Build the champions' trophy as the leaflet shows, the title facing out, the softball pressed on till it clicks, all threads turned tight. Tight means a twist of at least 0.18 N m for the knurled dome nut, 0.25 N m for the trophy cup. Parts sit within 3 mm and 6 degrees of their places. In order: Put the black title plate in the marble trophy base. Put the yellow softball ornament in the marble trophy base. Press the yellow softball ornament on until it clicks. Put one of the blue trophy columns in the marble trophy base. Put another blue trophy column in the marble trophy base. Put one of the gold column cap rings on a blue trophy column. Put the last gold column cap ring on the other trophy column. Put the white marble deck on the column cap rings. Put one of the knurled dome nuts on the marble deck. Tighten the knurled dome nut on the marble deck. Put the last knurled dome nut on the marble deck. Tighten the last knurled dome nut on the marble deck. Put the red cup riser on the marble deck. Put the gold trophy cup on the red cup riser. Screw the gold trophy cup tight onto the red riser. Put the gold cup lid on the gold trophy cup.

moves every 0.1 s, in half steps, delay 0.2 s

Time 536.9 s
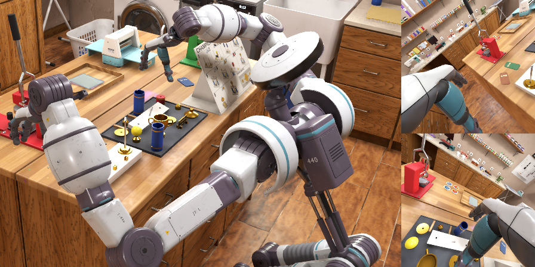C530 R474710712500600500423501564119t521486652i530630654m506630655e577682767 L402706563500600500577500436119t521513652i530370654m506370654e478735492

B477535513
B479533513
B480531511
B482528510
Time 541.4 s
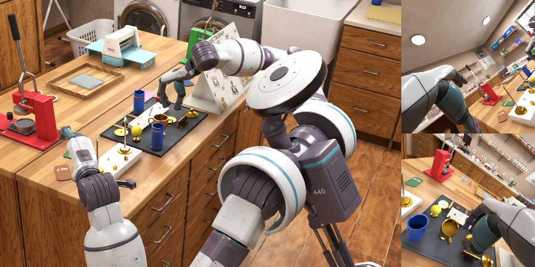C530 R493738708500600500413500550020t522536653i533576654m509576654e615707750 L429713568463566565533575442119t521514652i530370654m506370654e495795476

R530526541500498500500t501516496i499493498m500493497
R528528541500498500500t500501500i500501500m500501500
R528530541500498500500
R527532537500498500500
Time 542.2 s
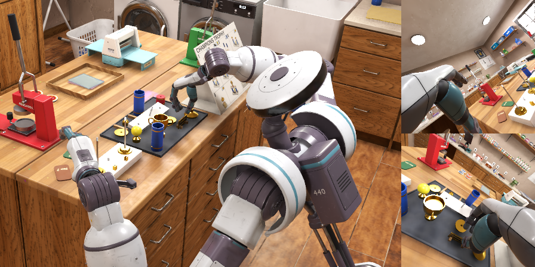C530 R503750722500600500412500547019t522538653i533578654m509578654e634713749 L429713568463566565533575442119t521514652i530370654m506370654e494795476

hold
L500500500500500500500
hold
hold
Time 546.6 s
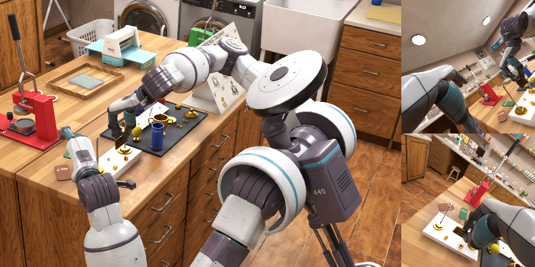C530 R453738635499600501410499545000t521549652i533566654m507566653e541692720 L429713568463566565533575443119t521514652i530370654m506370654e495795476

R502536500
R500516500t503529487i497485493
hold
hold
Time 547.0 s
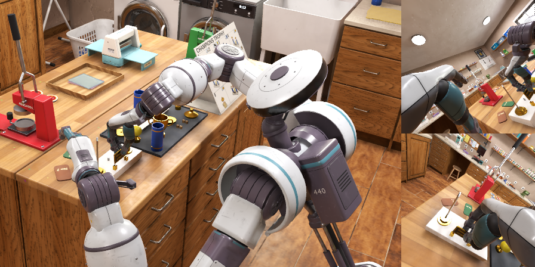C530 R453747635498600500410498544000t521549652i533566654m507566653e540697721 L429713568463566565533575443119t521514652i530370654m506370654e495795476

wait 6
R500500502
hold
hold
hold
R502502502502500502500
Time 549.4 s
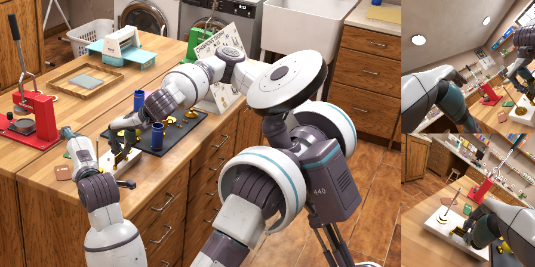C530 R453750636494600503410493544000t521549652i534566654m507566653e541699722 L429713568463566565533575443119t521514652i530370654m506370654e495795476

R500512500
R500510500
R500508500
hold
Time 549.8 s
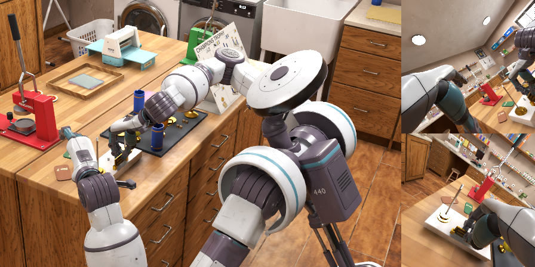C530 R453752636494600503410493544000t521549652i534566654m507566653e541701723 L429713568463566565533575443119t521514652i530370654m506370654e495795476

hold
Ri496484493
hold
Rt502521492i497489495m501490495
Rt500506498i498497499m500497499
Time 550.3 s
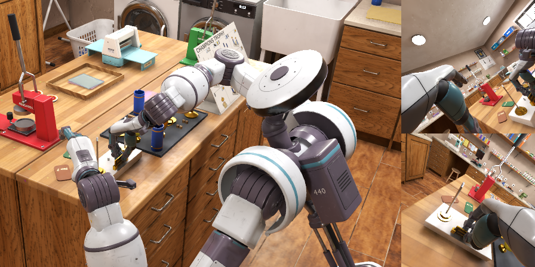C530 R453753636494600503410493544000t520549652i535565654m507566653e541701723 L429713568463566565533575443119t521514652i530370654m506370654e495795476

Rt500499500i499500500m499500500
Ri500501500m499501500
hold
Rt500500499i500501500m500501500
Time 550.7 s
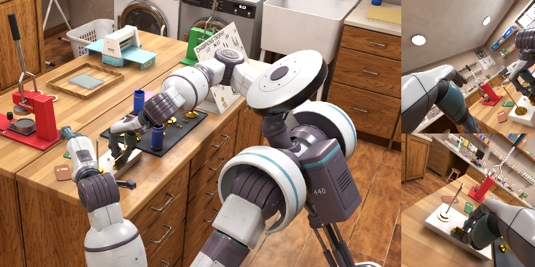C530 R453753636494600503410493544000t520546652i534567654m507567654e541701723 L429713568463566565533575443119t521514652i530370654m506370654e495795476

R500494500t500498500i500503500m499503500
R500468500t500495500i500507500m500507500e502478498
R500438502t501495501i500507500m501506500e507458497
R501412504t501497501m502504501e511450498 Le500500500
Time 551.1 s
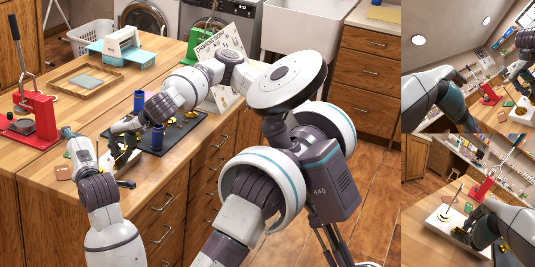C530 R453751636494600503410493543006t520544652i534570654m506571654e541700722 L429713568463566565533575443119t521514652i530370654m506370654e495795476

R503400509t501498501i500503501m502503501e514448498
R505400519500502500500t500495500i500505500m501506500e520448501
R505404531500504500500t500492500i499508500m501509500e529452509
R509420548498506498500t500489500i499510500m500510500e534464514
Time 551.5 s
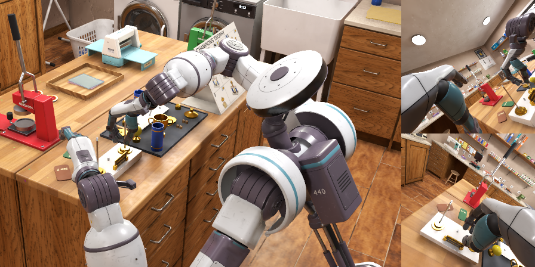C530 R454731639494600503410493544017t521540653i534577654m509577655e544689722 L429713568463566565533575443119t521514652i530370654m506370654e495795476

R512440565499508496500t500489500i500511500m500511500e541480523
R513464581499510496500t500490500i500510500m500510500e548492530
R514488591498512498500e553508537
R517510598498512498500e560518542
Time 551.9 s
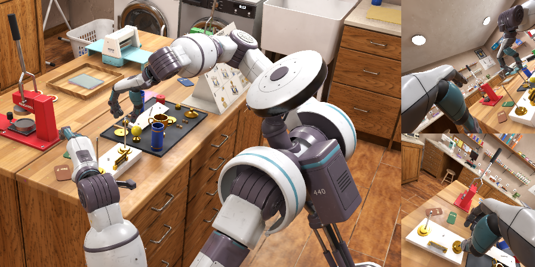C530 R456718651496600502413495549043t521527653i534590654m509590655e553684727 L429713568463566565533575443119t521514652i530370654m506370654e495795476

R517524598499512496500e558522540
R517538596499512496500e555530537
R514550587499510496500e551536534
R512566577499508496500e544540529
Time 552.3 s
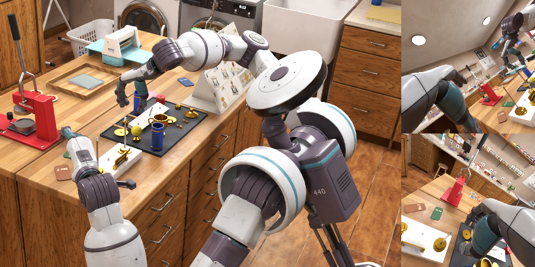C530 R459722672498600501417498556049t521524653i533593654m509593655e565689735 L429713568463566565533575443119t521514652i530370654m506370654e495795476

R511576560500508498500e534544526
R506576537e523542518
R503566517500502500500e511534510
R501548504e503524505
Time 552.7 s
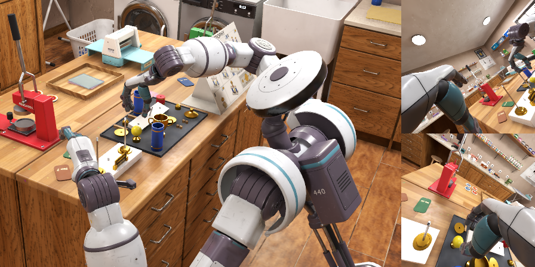C530 R461737685500600500420500560049t521523653i533593654m509593655e573697741 L429713568463566565533575443119t521514652i530370654m506370654e495795476

R500526502
R502512500
hold
hold
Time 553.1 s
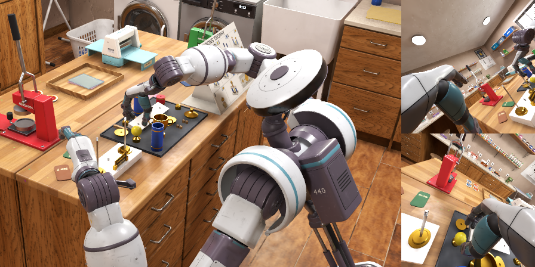C530 R462744685500600500421500561049t521523653i533593654m509593655e573701741 L429713568463566565533575443119t521514652i530370654m506370654e495795476

hold
hold
R498516498
R499532496
R500544498
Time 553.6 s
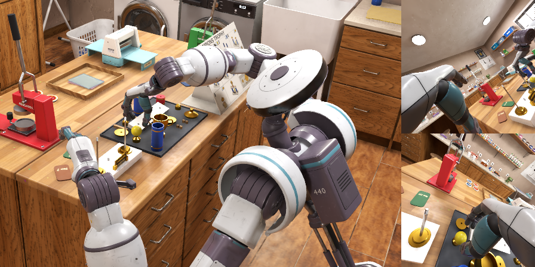C530 R462745685500600500421500561049t521523653i533593654m509593655e573702741 L429713568463566565533575443119t521514652i530370654m506370654e495795476

R500540500
R500532500
R500522500t501503500i500499500m500498500e500502500
Rt501506500i500496500m500494500e500500500
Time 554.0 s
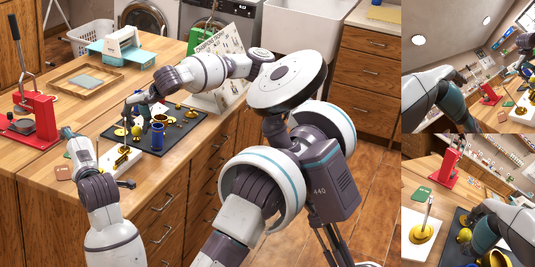C530 R462753685500600500421500561049t521523653i533593654m509593655e573706742 L429713568463566565533575443119t521514652i530370654m506370654e495795476

R500502500t500509500i500492500m500491500
Rt500510500i500490500m500490500
Rt500510500i500489500m500490500
Rt500499500i500501500m500499500
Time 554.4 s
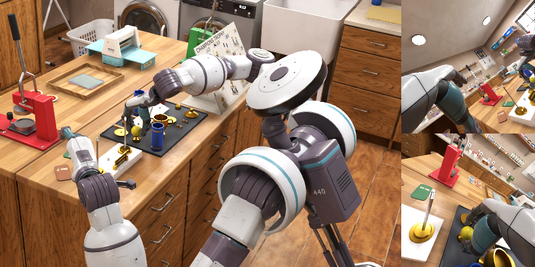C530 R462754685500600500421500561034t521531653i534586654m509585655e573706742 L429713568463566565533575443119t521514652i530370654m506370654e495795476

Rt501506498i499500499m500498498
Rt501513496i499497498m500495497
Rt502517495i499493498m499492496
Rt501515496m499492497
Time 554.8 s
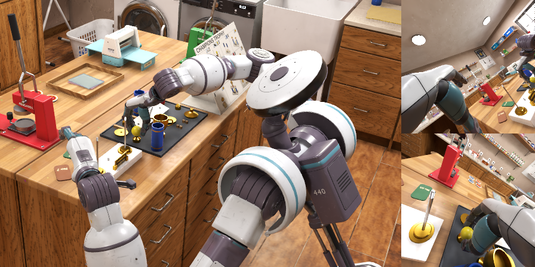C530 R462754685500600500421500561032t522533653i533585654m509584655e573706742 L429713568463566565533575443119t521514652i530370654m506370654e495795476

Rt501516496i499491498m499491497
R500494500
R500468500
R500438500e499468496
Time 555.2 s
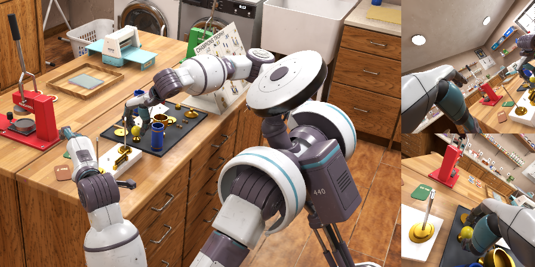C530 R462754685500600500421500561030t522534653i533585654m508583654e573706742 L429713568463566565533575443119t521514652i530370654m506370654e495795476

R499412496e495450491
R496398489500498500500e490446488
R491392482e484442483
R488400474500496498500
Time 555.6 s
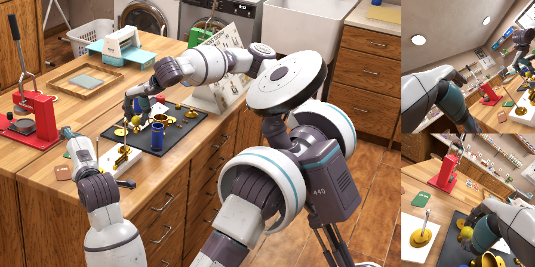C530 R461737684500600500420500560030t522533653i533585654m508583654e572697740 L429713568463566565533575443119t521514652i530370654m506370654e495795476

R482402461500494500500
R476414446500494500500
R469428430500492500500e444454459
R463446417500490500500e439458454
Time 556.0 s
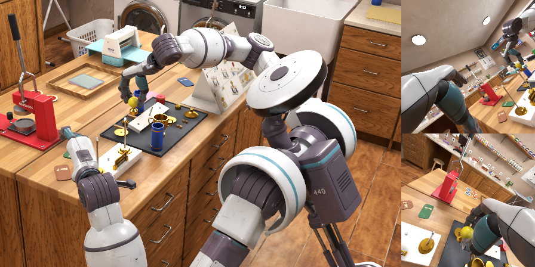C530 R458717676500600500418500558030t522533653i533585654m508583654e565687735 L429713568463566565533575443119t521514652i530370654m506370654e495795476

R458466410502488500500e435468451
R458486406500488500500e435478451
R460510411500488500500e438494456
R464534421500490502500e445508463
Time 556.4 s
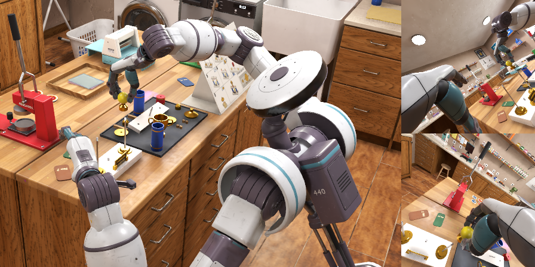C530 R450709657500600500414500551030t522533653i533585654m508583654e552680725 L429713568463566565533575443119t521514652i530370654m506370654e495795476

R472562437500492502500e455524475
R477582452500494502500t500516496m500493498e466536486
R485596467500496502500e472552496
R491602478e481556503
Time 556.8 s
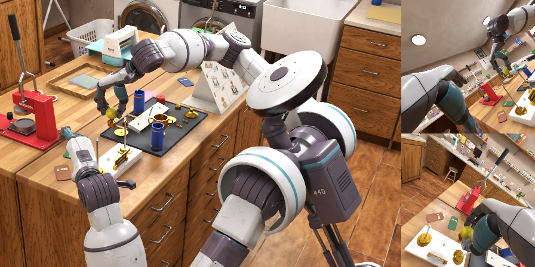C530 R443720643500600501411500545030t522533653i533585654m508583654e542684718 L429713568463566565533575443119t521514652i530370654m506370654e495795476

R497594491498498500500e491548507
R500578498e497540508
R500552500e501528508
R500530500
